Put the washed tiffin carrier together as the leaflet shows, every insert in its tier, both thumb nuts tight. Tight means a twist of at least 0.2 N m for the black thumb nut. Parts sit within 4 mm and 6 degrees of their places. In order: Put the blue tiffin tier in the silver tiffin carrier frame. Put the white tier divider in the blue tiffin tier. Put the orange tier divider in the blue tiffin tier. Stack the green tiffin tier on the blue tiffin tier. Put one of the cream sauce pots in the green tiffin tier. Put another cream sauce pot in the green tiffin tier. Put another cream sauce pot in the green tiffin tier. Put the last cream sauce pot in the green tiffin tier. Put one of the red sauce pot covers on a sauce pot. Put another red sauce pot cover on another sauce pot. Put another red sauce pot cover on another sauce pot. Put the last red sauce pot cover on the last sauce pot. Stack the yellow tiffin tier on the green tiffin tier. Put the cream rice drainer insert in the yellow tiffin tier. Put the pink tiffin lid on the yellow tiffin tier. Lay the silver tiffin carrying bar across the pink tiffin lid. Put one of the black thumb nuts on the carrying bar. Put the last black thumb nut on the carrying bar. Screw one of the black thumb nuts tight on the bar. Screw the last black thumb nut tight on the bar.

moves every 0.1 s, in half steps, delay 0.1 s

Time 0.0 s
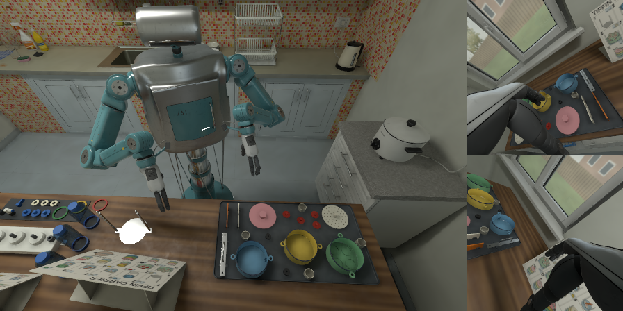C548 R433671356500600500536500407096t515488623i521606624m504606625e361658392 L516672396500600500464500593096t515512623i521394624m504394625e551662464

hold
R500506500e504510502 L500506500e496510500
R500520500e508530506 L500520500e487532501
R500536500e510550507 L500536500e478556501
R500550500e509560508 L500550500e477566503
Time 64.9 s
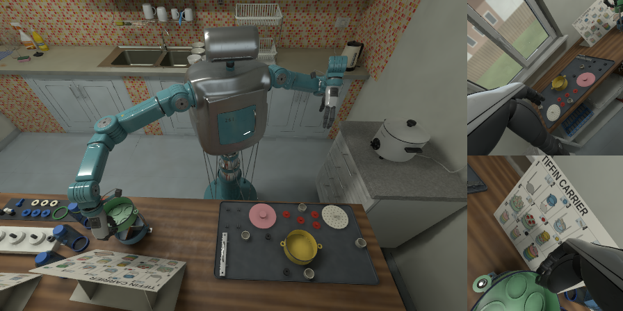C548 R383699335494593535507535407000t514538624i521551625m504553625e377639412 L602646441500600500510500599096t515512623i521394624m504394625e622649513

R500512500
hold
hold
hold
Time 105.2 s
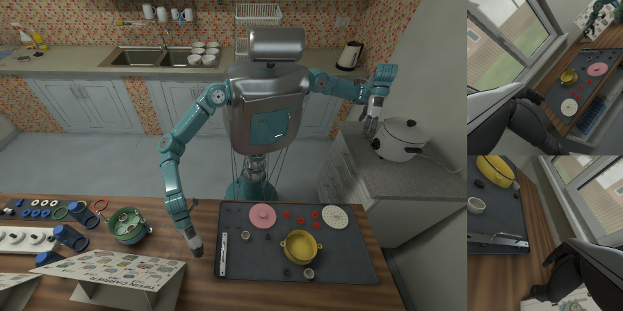C548 R463719322488598484565496424026t515518624i515576625m507544574e431665415 L639646424500600500524500597096t515512623i521394624m504394625e669649491

R600520522497462507500
R599522524497462507500
R588520523498468505500
R571516522498476504500
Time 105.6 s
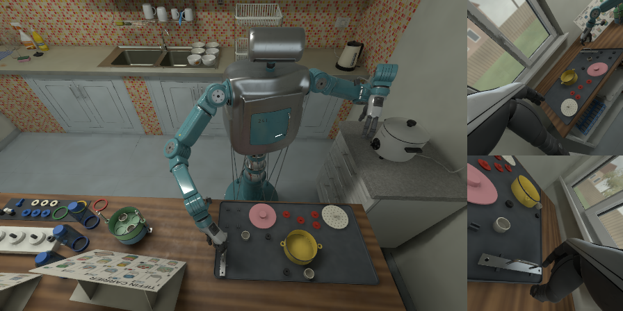C548 R484723326487597479583499444026t515518624i515576625m507544574e437670412 L639646424500600500524500597096t515512623i521394624m504394625e669649491

R546508514498484504500
hold
R504500502
hold
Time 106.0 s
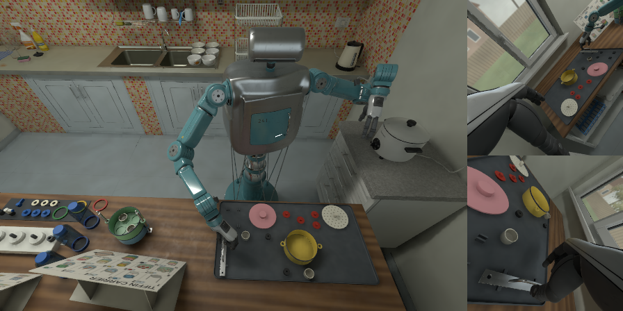C548 R492725329487596477588500452026t515518624i515576625m507544574e441672411 L639646424500600500524500597096t515512623i521394624m504394625e669649491

hold
B500500501
B503501508
B508502522
B514503538
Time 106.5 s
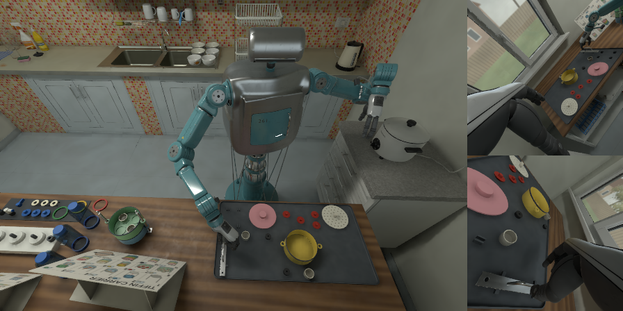C548 R496725326488596476589500455026t515518624i515576625m507544574e443672407 L641646426500600500521500598096t515512623i521394624m504394625e670649494

R503502497 B519504551
B522506561
B524507568
B525507570
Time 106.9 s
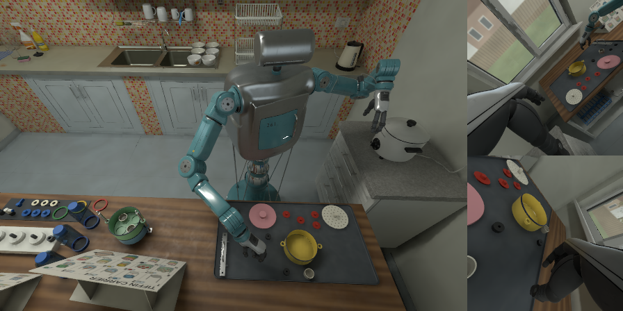C548 R524725315492596475595500469026t515518624i515576625m507544574e457672390 L653646435500600500506500600096t515512623i521394624m504394625e670649505

B524506568
B523506563
B520505555
B515504543
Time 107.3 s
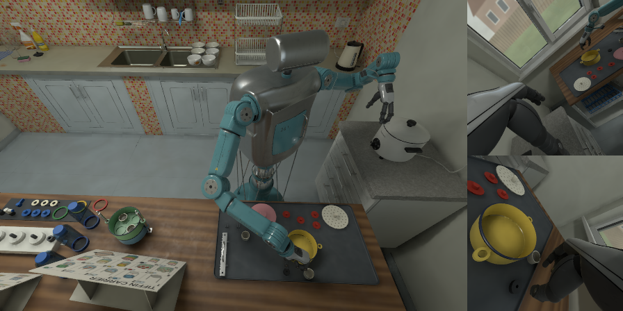C548 R564725306497596474599500488026t515518624i515576625m507544574e483672366 L665646450500600500486500599096t515512623i521394624m504394625e668649522

B510502529
B504501513
hold
hold
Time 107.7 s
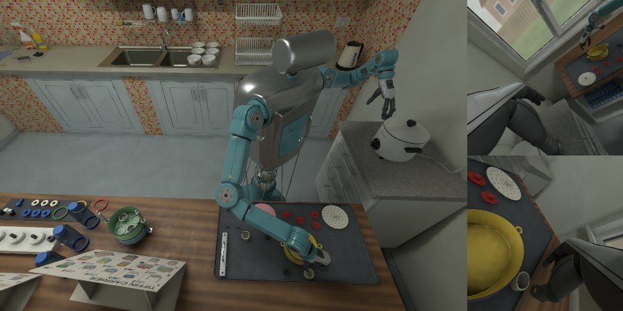C548 R578725305499596474600500496026t515518624i515576625m507544574e496672357 L669646456500600500479500598096t515512623i521394624m504394625e666649530

hold
hold
R499518497t501498500i500502500
R497536497t501497500i500503500
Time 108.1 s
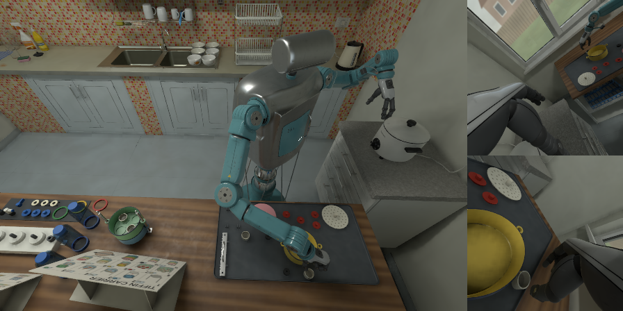C548 R578726305499596474600500496027t515518624i515576625m507544574e496672357 L669646456500600500479500598096t515512623i521394624m504394625e666649530

R497544497t500497500
R499540497
R500536500
R500530500
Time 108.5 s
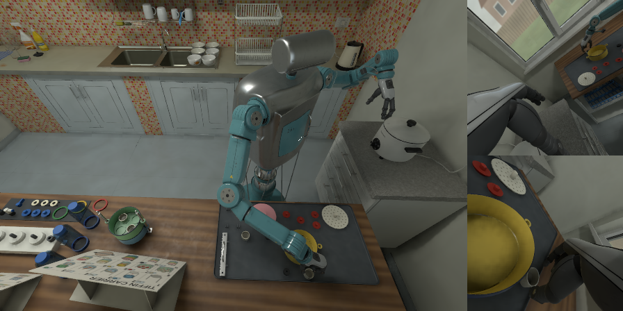C548 R577735305499597474600500496031t515515624i515578625m507544574e498675359 L669646456500600500479500598096t515512623i521394624m504394625e666649530

R500528500
R500524500
R500516500
hold
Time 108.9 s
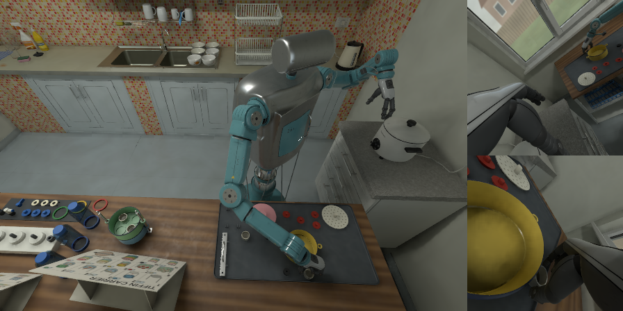C548 R577740305499596474600500496031t515515624i515578625m507544574e500676360 L669646456500600500479500598096t515512623i521394624m504394625e666649530

R500500500
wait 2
Rt500506500i500495500
hold
Ri500495500
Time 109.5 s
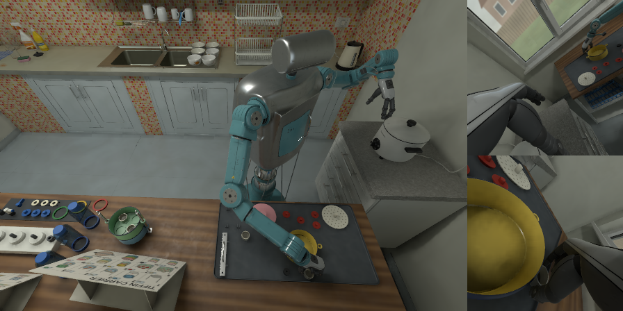C548 R577740305499596474600500496027t515518624i515576625m507544574e500676360 L669646456500600500479500598096t515512623i521394624m504394625e666649530

Rt500504500i500495500
Rt500504500i500495500
Rt500504500i500495500
Rt500501500i500498500
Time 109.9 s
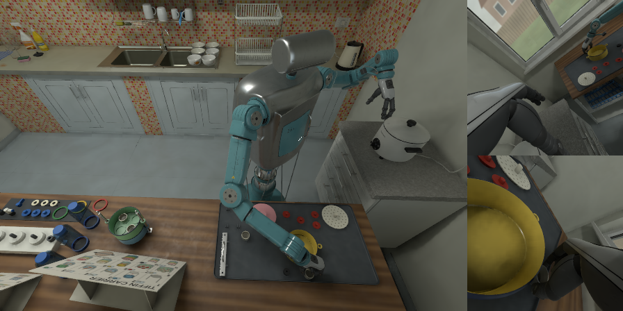C548 R577740305499596474600500496020t515522625i515570626m507544574e500676360 L669646456500600500479500598096t515512623i521394624m504394625e666649530

Rt500505499i500494499m500500499
Rt500510498i501490498m500500497
Rt501512497i502489497
R500488500t501513497i502487497m500500497
R500466500m500500497
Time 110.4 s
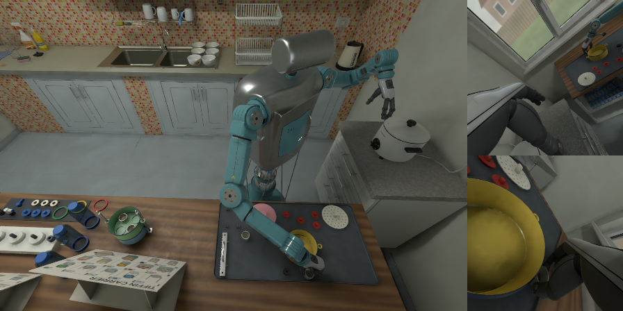C548 R577740305499596474600500496018t515524624i515569625m507544572e500676360 L669646456500600500479500598096t515512623i521394624m504394625e666649530

R495440502m500500497
R487420510502502501500m500500497
R473416521502504501500
R454430536500506500500m500500497
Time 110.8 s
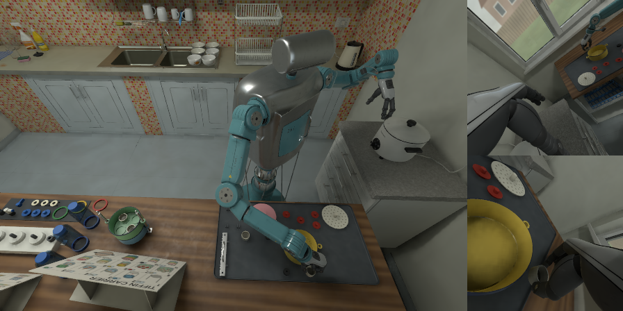C548 R576728306499597474600500495017t515524624i516569625m507544568e495673358 L669646456500600500479500598096t515512623i521394624m504394625e666649530

R435456548500506500500
R426486555500508500500m500500497
R432506551500508500500
R447516542502506501500
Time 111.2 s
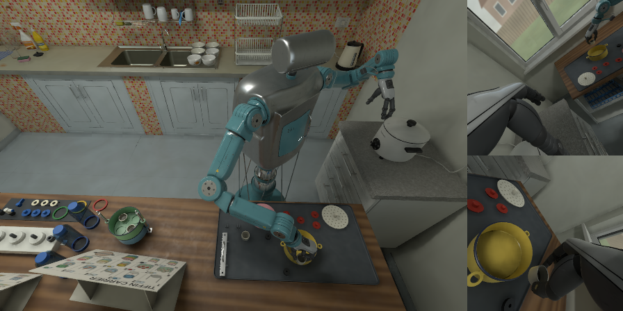C548 R562719316497596473599500489017t515524624i516569625m507544564e474664362 L669646456500600500479500598096t515512623i521394624m504394625e666649530

R467514525m500501499
R486508511
R497502503
hold
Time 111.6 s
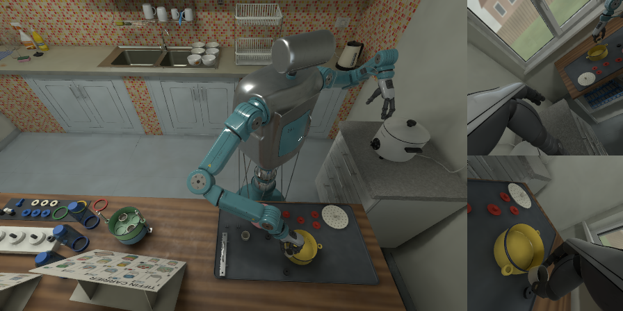C548 R556721321496597474599500487018t515524624i516569625m507545563e470661364 L669646456500600500479500598096t515512623i521394624m504394625e666649530

hold
B498497495
B493490483
B486481466
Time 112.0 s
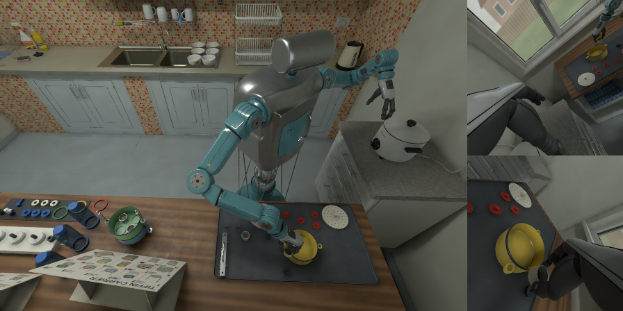C548 R554721321496597474599501486018t515524624i516569625m507545563e469661364 L668647455500600500480500598096t515512623i521394624m504394625e666649529

B479473450
B474467440
B473466438
B475468442
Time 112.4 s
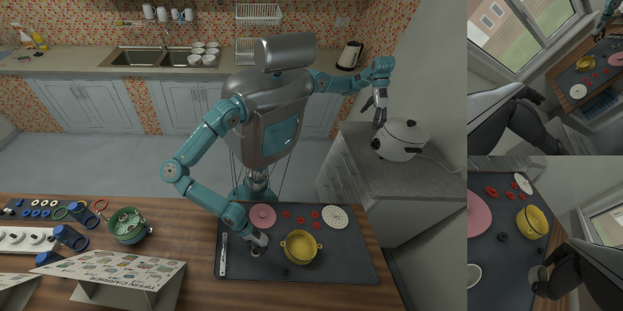C548 R510721322492597475595500469018t515524624i516569625m507545563e434661381 L646646434500600500498500600096t515512623i521394624m504394625e658649507

B480474452
B486482467
R503500499500502500500 B494491484
B497494489
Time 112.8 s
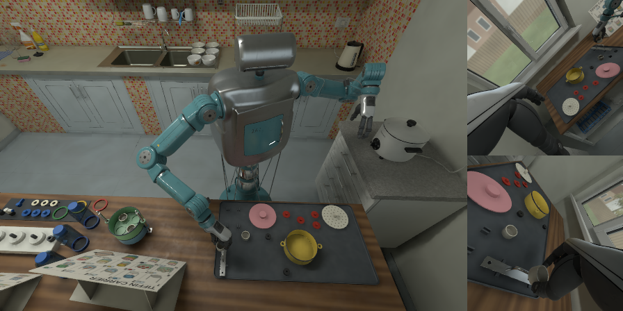C548 R485721327489597476591500459018t515524624i516569625m507545563e416661393 L632646424501600500509500600096t515512623i521394624m504394625e652649496

B496487479
B492475461
B488464446
B485459438
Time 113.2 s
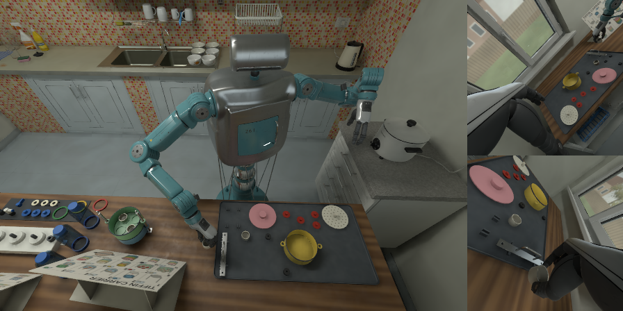C548 R466721330487597477587500451018t515524624i516569625m507545563e406661400 L622646414500600500517500599096t515512623i521394624m504394625e647649486

B484459438
B486463443
B489471455
B493482471
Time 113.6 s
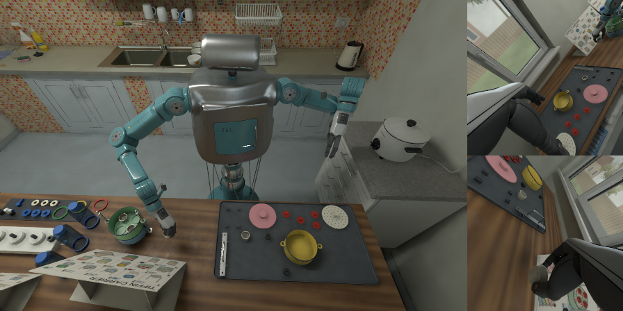C548 R421721344483597480576500435018t515524624i516569625m507545563e373661427 L589646395500600500536500593096t515512623i521394624m504394625e628649459

hold
hold
hold
hold
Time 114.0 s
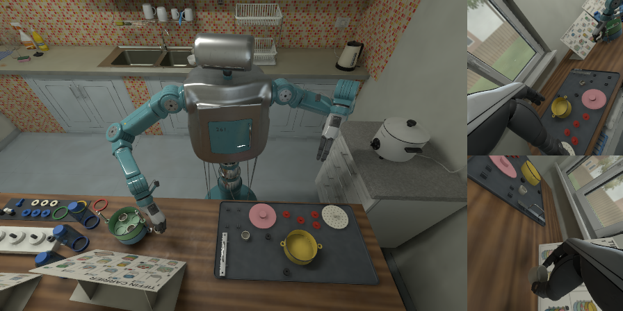C548 R418721345483597481574500433018t515524624i516569625m507545563e371661430 L587646394500600500538500593096t515512623i521394624m504394625e626649457

hold
hold
hold
R489474491
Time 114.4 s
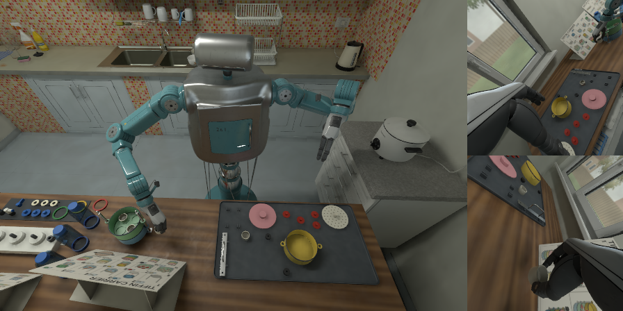C548 R418721345483597481574500433018t515524624i516569625m507545563e371661430 L587646394500600500538500593096t515512623i521394624m504394625e626649457

R473452482
R449454462500502500500
R428472449
R413480449500502500500
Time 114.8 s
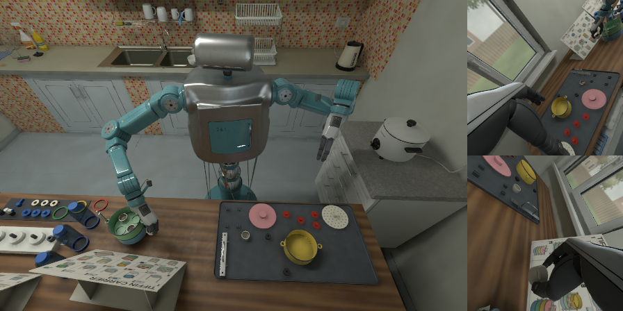C548 R408713338482597481574500433018t515524624i516569625m507545563e369656427 L587646394500600500538500593096t515512623i521394624m504394625e626649457

R408482462500502500500
R404482489499504502500
R406482516
R416484537500504500500
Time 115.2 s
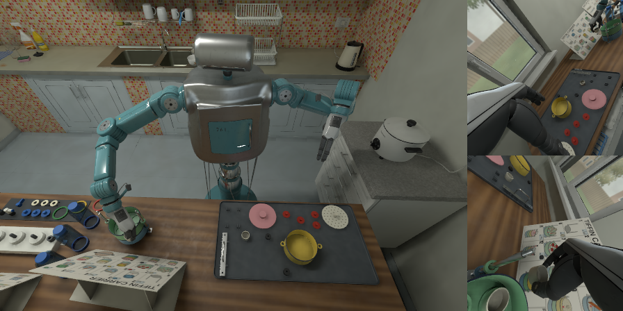C548 R389709335482596481573500431018t515524624i516569625m507545563e365649428 L587646394500600500538500593096t515512623i521394624m504394625e626649457

R428486549e468398534
R442498549e476376509
R451518542e494396489
R461536529500502500500
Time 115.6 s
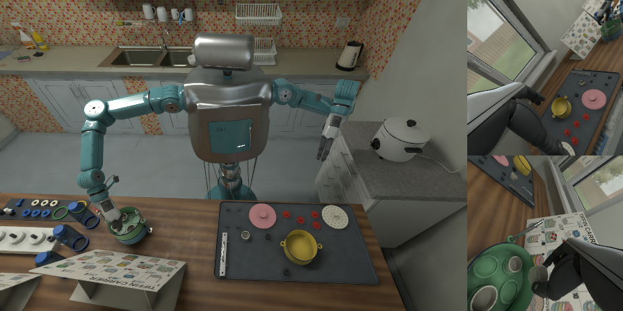C548 R377708344482596481572500431018t515524624i516569625m507545563e361632431 L587646394500600500538500593096t515512623i521394624m504394625e626649457

R480548515
R496548505
R500546500
R503534499
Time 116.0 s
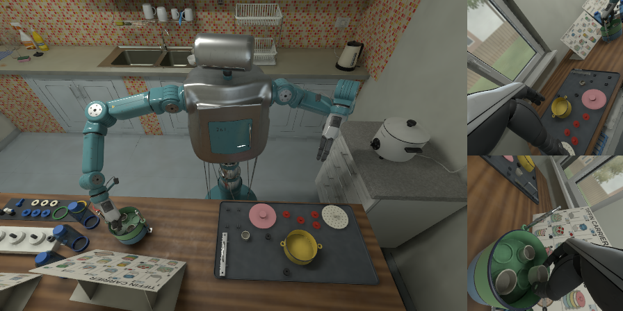C548 R373718346482597481572500430018t515524624i516569625m507545563e361637433 L587646394500600500538500593096t515512623i521394624m504394625e626649457

R502518501
hold
hold
hold
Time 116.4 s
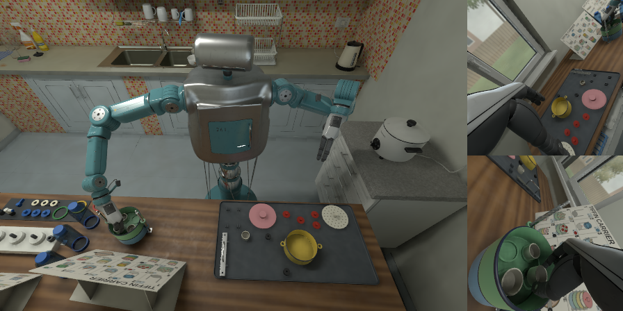C548 R373721346482597481571500430018t515524624i516569625m507545563e362640433 L587646394500600500538500593096t515512623i521394624m504394625e626649457

R498508499496500498500
R497516501495500498500
R497520501
R500516500
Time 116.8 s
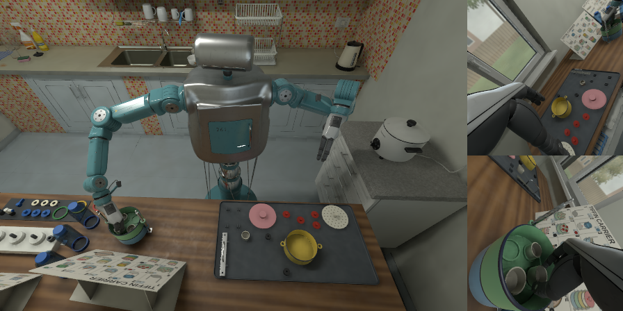C548 R373723347483596479571497430018t515524624i516569625m507545563e362643434 L587646394500600500538500593096t515512623i521394624m504394625e626649457

R501510498
Rt502512498
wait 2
Rt501506499i500494499
Rt499500500i500500501
Rt500499500i500501500
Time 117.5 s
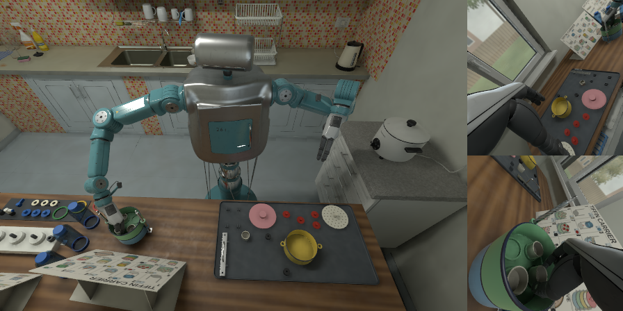C548 R373724346483596479571497430018t515524624i515569625m507545563e363644434 L587646394500600500538500593096t515512623i521394624m504394625e626649457

Rt500499500i500501500
Rt500498499i500501499
Rt500497500i500502500
Rt500496500i500505500m500499504
R500500500498500499500i500504500m500498507
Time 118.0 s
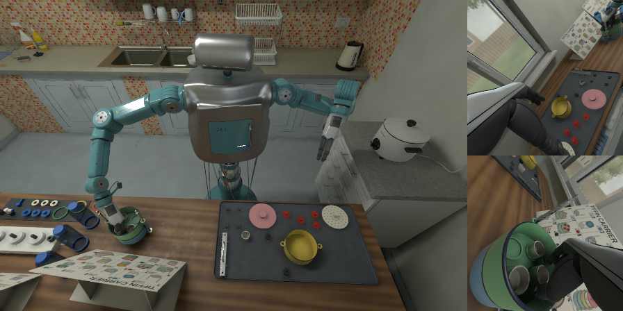C548 R373725346483596479571497430022t515521624i515572625m507545563e363644434 L587646394500600500538500593096t515512623i521394624m504394625e626649457

Rm500498507
Rm499500506
R500486500m499501504
R500466500m500501503
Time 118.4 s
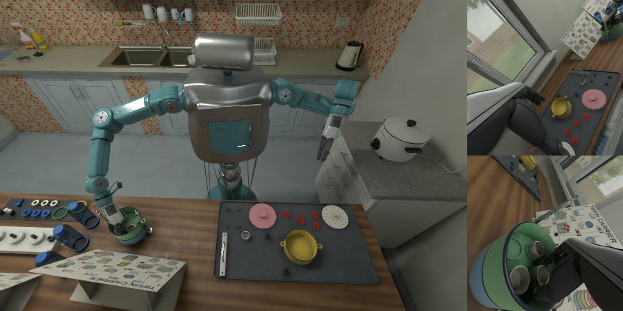C548 R373725346483596478571497430026t515518624i515575625m507543571e363644434 L587646394500600500538500593096t515512623i521394624m504394625e626649457

R506442496
R521422487503500499500m500500501
R537430481503500497500
R540460478503500497500
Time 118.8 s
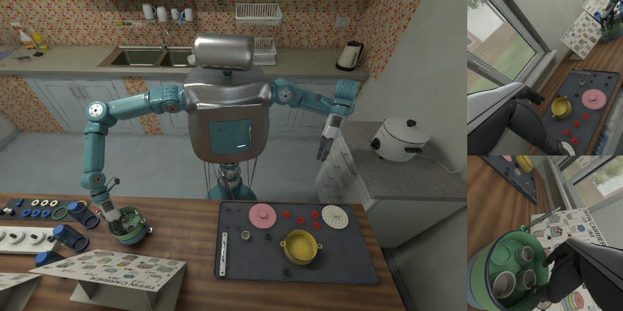C548 R375711345483596479571497430027t515518624i515576625m506543574e361629431 L587646394500600500538500593096t515512623i521394624m504394625e626649457

R537486479503500497500
R534494478502502496500
R538494477502502496500
R555502469503500497500
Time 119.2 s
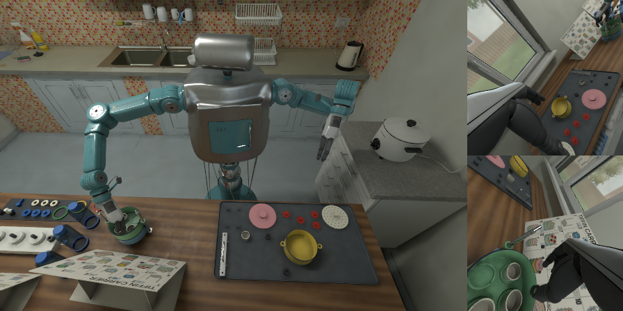C548 R382708341485597481571497430027t515518624i515576625m506543574e362637432 L587646394500600500538500593096t515512623i521394624m504394625e626649457

R576510457506500496500
R590514448507500494500
R594512445505502493500
R596512446505502493500
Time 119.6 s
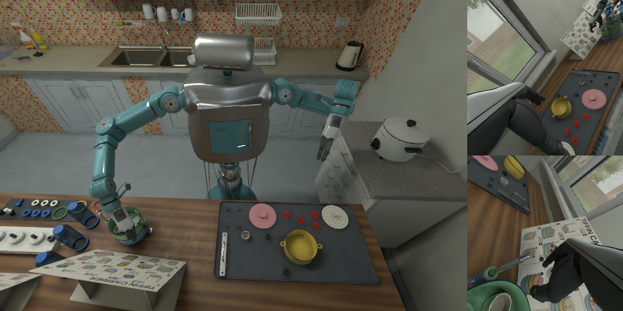C548 R397710333488598485571498429027t515518624i515576625m506543574e368652424 L587646394500600500538500593096t515512623i521394624m504394625e626649457

R597512448505500493500
R596514455505500493500
R598516460507500494500
R601516468507502494500
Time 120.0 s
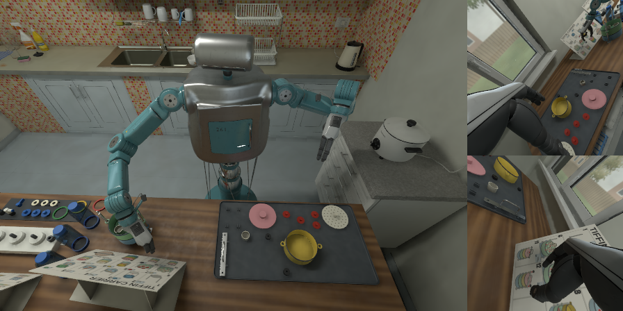C548 R417712323493599489570497429027t515518624i515576625m506543574e380664411 L587646394500600500538500593096t515512623i521394624m504394625e626649457

R604514476505502493500
R604516487505500493500
R604516493507500494500
R606516503508502492500
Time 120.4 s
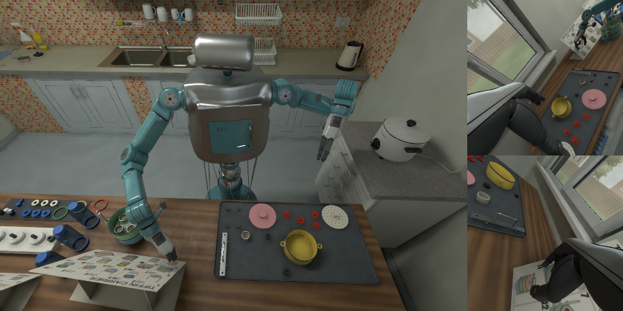C548 R439716317497600494569498428027t515518624i515576625m506543574e393669401 L587646394500600500538500593096t515512623i521394624m504394625e626649457

R604516511508502492500
R602516521505500493500
R602514527505500493500
R602516536508502492500
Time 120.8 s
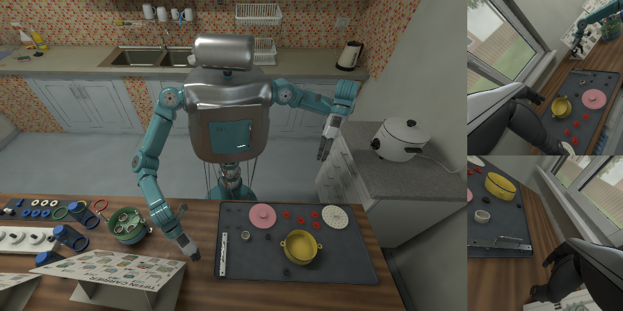C548 R461719319501600499569499427027t515518624i515576625m506543574e405674397 L587646394500600500538500593096t515512623i521394624m504394625e626649457

R600514541508502492500
R596514546507500494500
R593514547507500494500
R595516548507500494500
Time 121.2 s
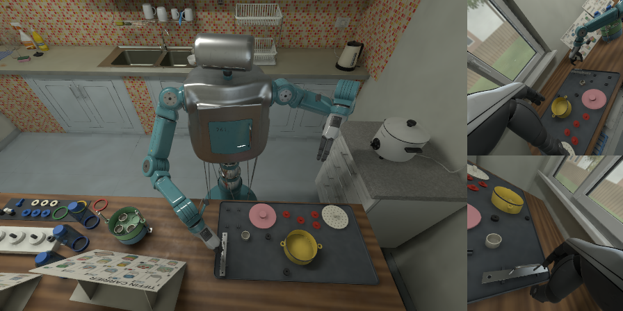C548 R482722328506600505568499427027t515518624i515576625m506543574e415679397 L587646394500600500538500593096t515512623i521394624m504394625e626649457

R595516548505500493500
R595516548505500493500
R593516547507502494500
R574526537506502496500
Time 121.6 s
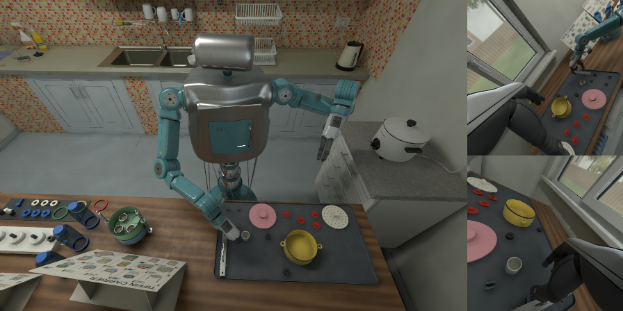C548 R505726340511599510568500427027t515518624i515576625m506543574e430684400 L587646394500600500538500593096t515512623i521394624m504394625e626649457

R545538522
R518532510501500498500
R505514504
hold
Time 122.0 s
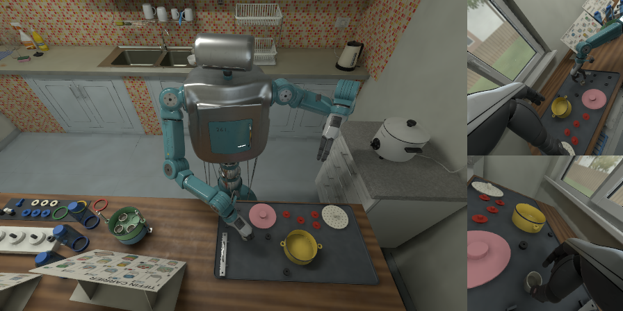C548 R513732344512599512567500426027t515518624i515576625m506543574e434686401 L587646394500600500538500593096t515512623i521394624m504394625e626649457

hold
R498518499t501499500i500501500
R498534499t501497500i500503500
R500538500
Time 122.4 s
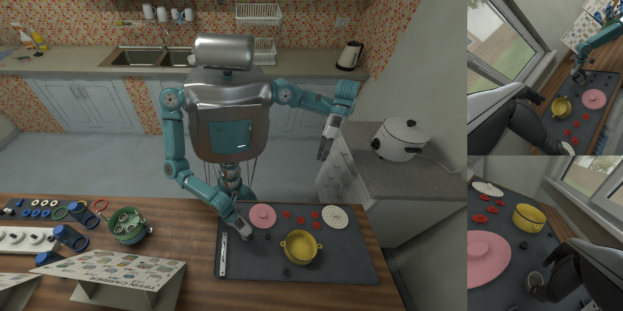C548 R513733344513599512567500426027t515518624i515576625m506543574e434686402 L587646394500600500538500593096t515512623i521394624m504394625e626649457

R500530500t500498500
R499518502
hold
hold
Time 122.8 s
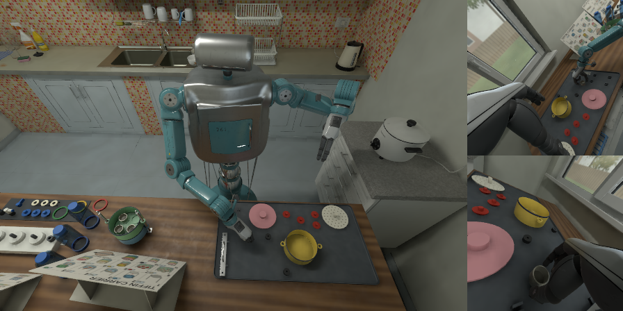C548 R513739344513598512567500426031t515515624i515578625m506543574e436687403 L587646394500600500538500593096t515512623i521394624m504394625e626649457

hold
Rt500505500i500495500
hold
Rt500505500i500495500
Rt500504500i500495500
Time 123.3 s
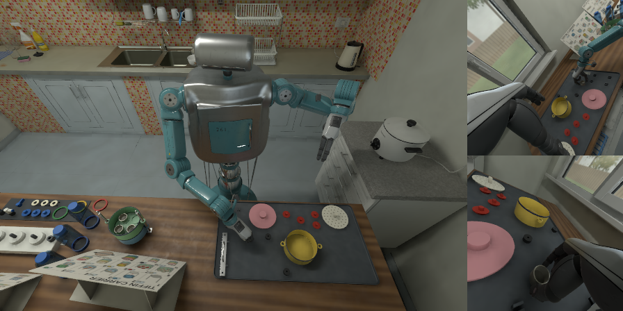C548 R513739344513599512567500426025t515519624i515574625m506543574e435687403 L587646394500600500538500593096t515512623i521394624m504394625e626649457

Rt500504500i500495500
Rt500504500i500495500
Rt500501500i500497500
Rt500503499i500495499
Rt500508498i501491498m500500497
Rt500512498i501488497
R491490500m500500497
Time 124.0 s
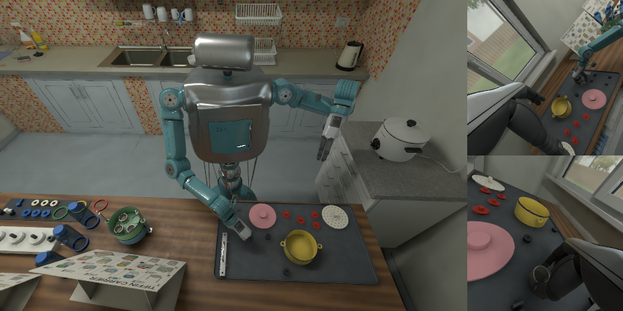C548 R513739344513599512567500426019t515522624i515569625m506543573e435687403 L587646394500600500538500593096t515512623i521394624m504394625e626649457

R477472503t501512498m500500497
R452458505i502488497m500500497
R424454508500498500500m500500497
R406454511e406490509
